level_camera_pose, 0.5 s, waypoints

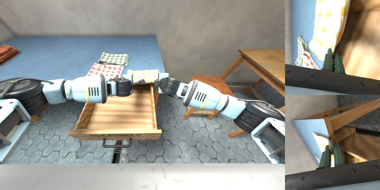R 103 439 465, -12 60 79, -1 80 -60, 9. L -73 444 457, 8 61 79, 0 79 -61, 4. Base. Head 0 52. Camera 1251, 0 78 62, 100 0 0
R526610366488560579499580440009 L482611364508561579500579439004 B500500500 E500500

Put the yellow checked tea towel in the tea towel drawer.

R526607366490570570500571429006 L482605365505569572501572431000 E499499
